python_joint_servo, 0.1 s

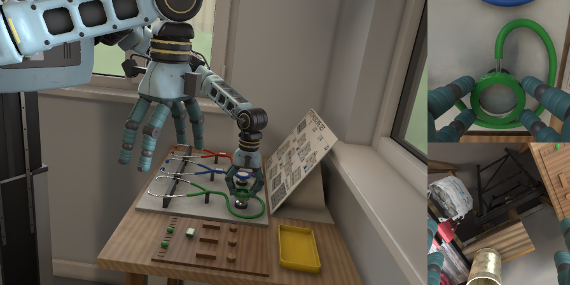R joints 81 17 -67 75 -104 107 144, 535 -68 334, 0 0 -100, 0 100 0, 112, tips 19 -66 131, 19 66 131, -19 66 131, -19 -66 131. L joints 33 64 -54 83 -111 70 43, 444 423 56, 0 0 -100, 88 47 0, 43, tips 19 29 131, 19 -30 131, -19 -31 131, -19 29 131. Torso joints 844. Base. Camera 868 -474 522, -49 81 -31, 83 54 9
right.servo_j([1.420, 0.293, -1.165, 1.305, -1.817, 1.876, 2.515])
right.gripper.move(0.112)
right.move_thumb(0.019, -0.066, 0.131)
right.move_index(0.019, 0.066, 0.131)
right.move_middle(-0.019, 0.066, 0.131)
right.move_ring(-0.019, -0.066, 0.131)
left.servo_j([0.571, 1.110, -0.944, 1.450, -1.937, 1.226, 0.755])
left.gripper.move(0.043)
left.move_thumb(0.019, 0.029, 0.131)
left.move_index(0.019, -0.030, 0.131)
left.move_middle(-0.019, -0.031, 0.131)
left.move_ring(-0.019, 0.029, 0.131)
torso.move(0.844)
base.move(0.000, 0.000, 0.000)

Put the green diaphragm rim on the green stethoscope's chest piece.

left.servo_j([0.572, 1.107, -0.944, 1.442, -1.937, 1.225, 0.749])
left.gripper.move(0.039)
left.move_thumb(0.019, 0.028, 0.131)
left.move_index(0.019, -0.028, 0.131)
left.move_middle(-0.019, -0.029, 0.131)
left.move_ring(-0.019, 0.027, 0.131)
